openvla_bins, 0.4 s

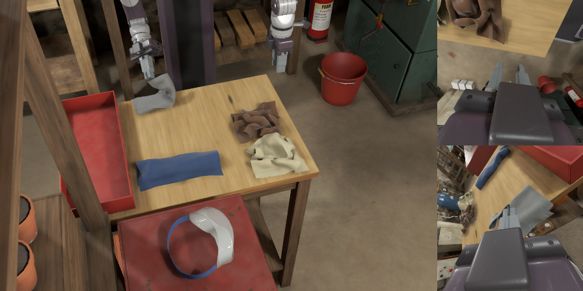R -242 -242 1582, 23 95 -23, -85 31 43, 3. L 200 -267 1505, 3 69 72, -24 -70 67, 31. Base. Camera 1874, -3 -68 -74

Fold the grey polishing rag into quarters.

125 130 129 132 137 127 0 128 128 128 128 128 128 83 128 128 128
